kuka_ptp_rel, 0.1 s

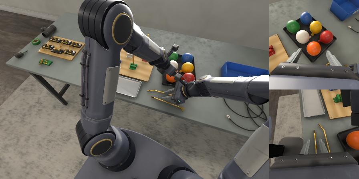R joints -25 45 -9 106 44 35 66, 420 57 75, -5 60 -80, 100 9 0, 30. L joints -26 35 -21 107 34 9 126, 559 92 122, 53 -28 -80, -47 -89 0, 87. Torso joints 465. Camera 34 34 690, 47 26 -85, 49 -87 0

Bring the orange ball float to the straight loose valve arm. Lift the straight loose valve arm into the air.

R: PTP_REL {A1 0.28, A2 0.61, A3 0.42, A4 0.05, A5 0.39, A6 -0.66, A7 -0.51}
L: PTP_REL {A1 2.87, A2 0.27, A3 3.26, A4 0.37, A5 0.26, A6 -1.90, A7 -1.78}
